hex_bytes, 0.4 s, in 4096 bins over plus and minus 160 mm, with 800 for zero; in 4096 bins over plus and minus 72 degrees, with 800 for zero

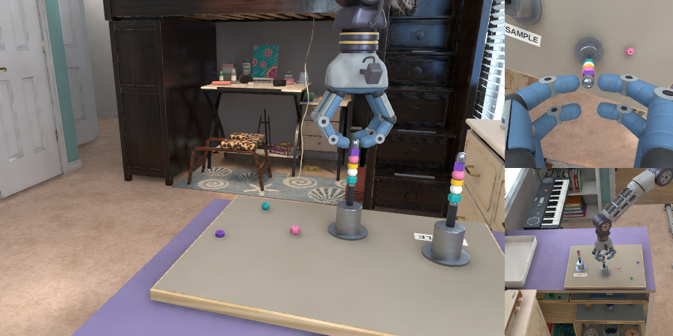R 164 166 650, 0 100 -1, -100 0 -9, 18, tips 18 -17 131, 18 17 131, -18 17 131, -18 -17 130. Base. Camera 334, 0 30 95, 100 0 0

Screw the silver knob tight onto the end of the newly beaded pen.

800800800800800800F548008588008007A28008007A3804800860802800800800
